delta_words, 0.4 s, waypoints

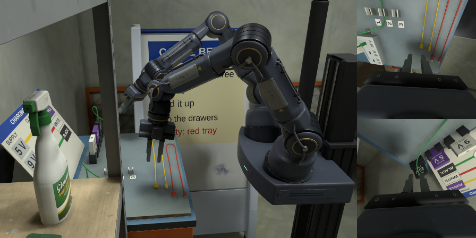R -237 479 1250, -65 76 1, -33 -27 -90, 16. L -78 509 896, -12 98 -15, 99 13 8, 23. Base. Camera 630, 0 38 92, 100 0 0

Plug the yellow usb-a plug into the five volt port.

R right 63 down 7 near 16 tipnear 14 cw 17 tipright 18 L right 3 down 31 away 1 tipnear 9 ccw 2 tipright 5 B500500500
